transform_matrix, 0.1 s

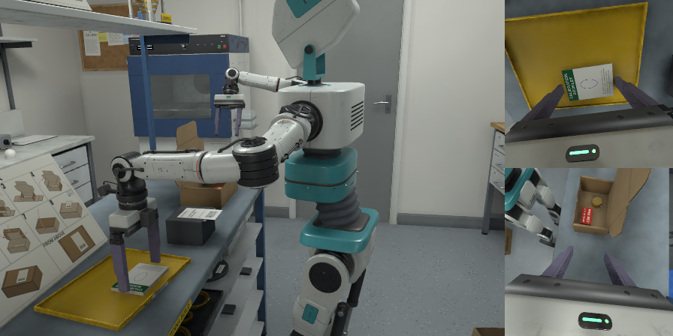R 530 -246 1086, -11 46 -88, 97 23 0, 76. L 310 581 909, 0 0 -100, 15 -99 0, 128. Base. Camera -331 1261 1400, 43 -86 -26, -90 -44 -3
right matrix: -0.203 0.973 -0.109 0.530 0.859 0.231 0.457 -0.246 0.470 -0.001 -0.883 1.086; gripper: 0.076
left matrix: 0.988 0.154 -0.003 0.310 0.154 -0.988 -0.002 0.581 -0.004 0.002 -1.000 0.909; gripper: 0.128
base: 0.000 0.000 0.000

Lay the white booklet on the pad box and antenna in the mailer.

right matrix: -0.203 0.973 -0.109 0.530 0.859 0.230 0.457 -0.246 0.470 -0.001 -0.883 1.086
left matrix: 0.988 0.154 -0.002 0.310 0.154 -0.988 -0.002 0.581 -0.002 0.002 -1.000 0.901
